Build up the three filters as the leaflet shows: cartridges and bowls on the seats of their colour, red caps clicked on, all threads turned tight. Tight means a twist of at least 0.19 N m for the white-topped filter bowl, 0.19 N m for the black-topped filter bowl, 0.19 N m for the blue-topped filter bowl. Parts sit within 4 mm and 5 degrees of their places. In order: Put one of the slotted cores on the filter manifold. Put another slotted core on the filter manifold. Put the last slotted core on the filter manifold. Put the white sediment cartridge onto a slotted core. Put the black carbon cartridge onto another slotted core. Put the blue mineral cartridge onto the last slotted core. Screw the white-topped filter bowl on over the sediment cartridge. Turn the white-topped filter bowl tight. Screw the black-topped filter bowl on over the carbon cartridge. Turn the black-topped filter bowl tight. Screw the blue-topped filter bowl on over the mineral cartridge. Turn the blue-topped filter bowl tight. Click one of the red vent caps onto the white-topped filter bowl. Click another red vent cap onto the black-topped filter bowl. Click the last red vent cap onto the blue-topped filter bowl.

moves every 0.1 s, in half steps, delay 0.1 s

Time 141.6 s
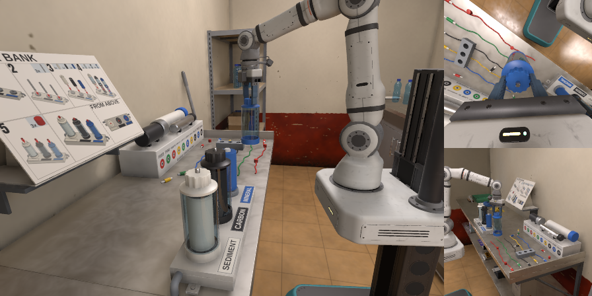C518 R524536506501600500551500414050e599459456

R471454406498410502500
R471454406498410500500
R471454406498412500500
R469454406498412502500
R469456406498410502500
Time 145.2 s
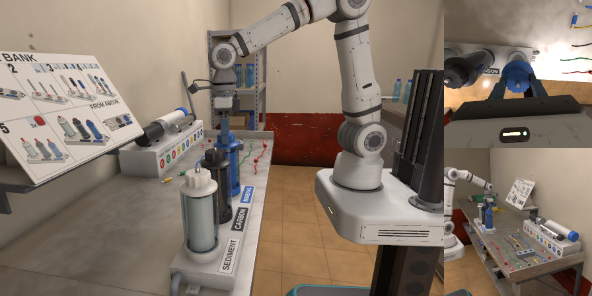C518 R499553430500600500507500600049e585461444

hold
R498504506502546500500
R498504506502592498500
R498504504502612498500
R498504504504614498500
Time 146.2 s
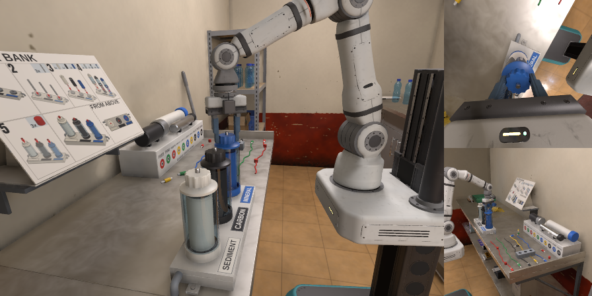C518 R500553430498600499597502525049e586461444

R496504500502614494500
R494504500502614494500
R494504500502616494500
R494504500502616494500
R494504502500614494500
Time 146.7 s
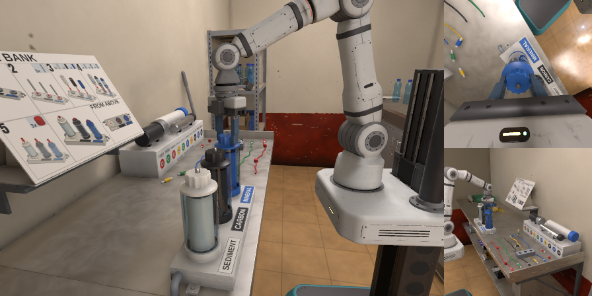C518 R500553430498600500563501422049e586461444

R492504502500614496500
R492504502500614496500
R492504502500614496500
R492502504500614498500
R492502504502614498500
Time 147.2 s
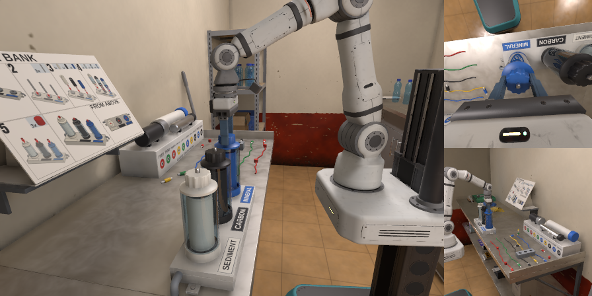C518 R500553430499600500465500406049e585461444

R494502504502616498500
R494502506502616498500
R494502506502614498500
R496502506502614496500
R496502506502614496500
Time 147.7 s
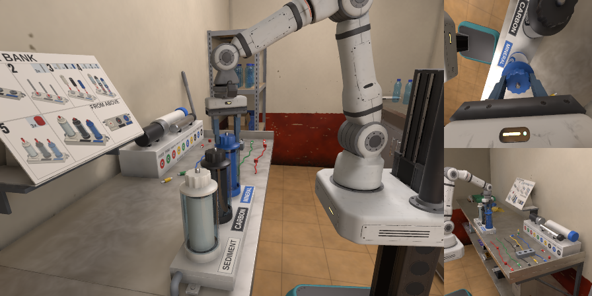C518 R500554429499600500402499483049e586461444

R498502506502614496500
R498502506502614496500
R498502504502614494500
R500502504502606494500
R500502504500568494500
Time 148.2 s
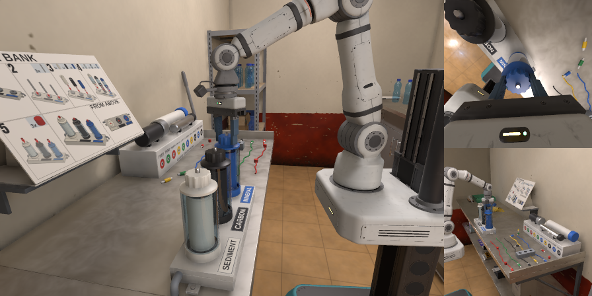C518 R499554430498600500427499569049e586461444

R500502504500528494500
hold
hold
R500502502500500496514
hold
hold
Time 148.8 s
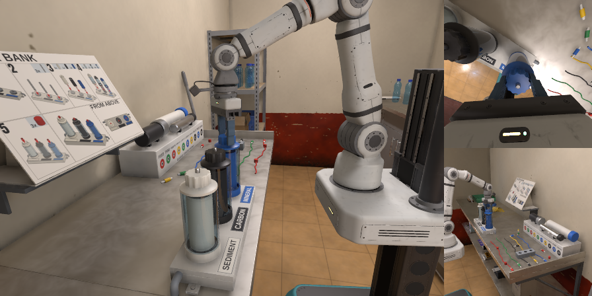C518 R499554430498600500461499592049e586461444

hold
hold
hold
R502500500500492498500
R500500500500454500500
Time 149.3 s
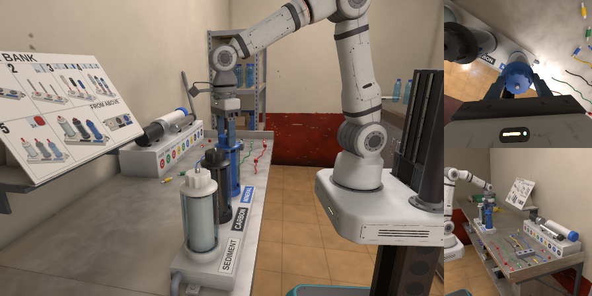C518 R499554430500600500461500592063e585461444

R500500500498412500500
R502500500498392500500
R500500502498388500500
R500500500498388500500
R500498500498388500500
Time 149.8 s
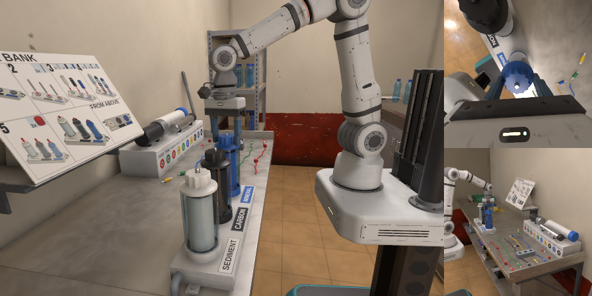C518 R499554430500600500414500551063e585461444

R500500500498386500500
R500500500498386500500
R500500500498388500500
R500500500498388500500
R500500500498388500500
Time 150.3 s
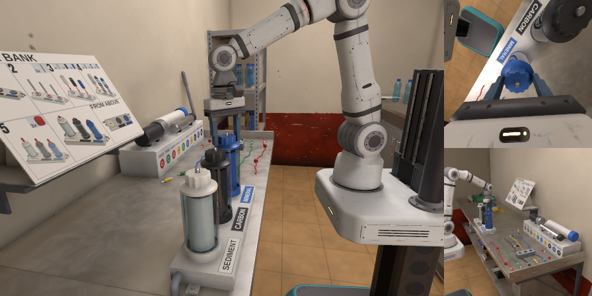C518 R499554430500600500418500443063e584461444

R500500500498386500500
R500500500498386500500
R502498500498388502500
R500498500498388502500
R500500500498388500500
